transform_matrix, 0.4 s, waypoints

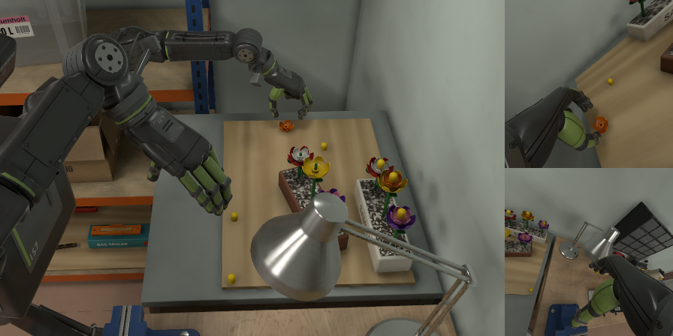R 401 -50 395, 0 0 -100, 97 -25 0, 96, tips 15 -12 123, 21 106 124, 4 106 125, -13 107 122, -28 104 102. L 516 543 67, 0 0 -100, -99 -15 0, 50, tips 15 -15 124, 24 -79 125, 6 -79 125, -10 -40 66, -22 -39 59. Base. Camera 567 -610 998, -9 71 -70, 99 13 0
right matrix: 0.252 0.968 0.004 0.401 0.968 -0.252 0.004 -0.050 0.005 0.003 -1.000 0.395; gripper: 0.096; thumb: 0.015 -0.012 0.123; index: 0.021 0.106 0.124; middle: 0.004 0.106 0.125; ring: -0.013 0.107 0.122; little: -0.028 0.104 0.102
left matrix: 0.151 -0.989 0.001 0.516 -0.989 -0.151 0.003 0.543 -0.003 -0.001 -1.000 0.067; gripper: 0.050; thumb: 0.015 -0.015 0.124; index: 0.024 -0.079 0.125; middle: 0.006 -0.079 0.125; ring: -0.010 -0.040 0.066; little: -0.022 -0.039 0.059
base: 0.000 0.000 0.000

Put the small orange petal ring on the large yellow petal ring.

right matrix: 0.252 0.968 0.004 0.401 0.968 -0.252 0.005 -0.050 0.006 0.003 -1.000 0.396
left matrix: 0.150 -0.989 -0.004 0.514 -0.989 -0.150 0.000 0.542 -0.001 0.004 -1.000 0.033; thumb: 0.015 -0.014 0.124; ring: -0.010 -0.040 0.065; little: -0.021 -0.039 0.059
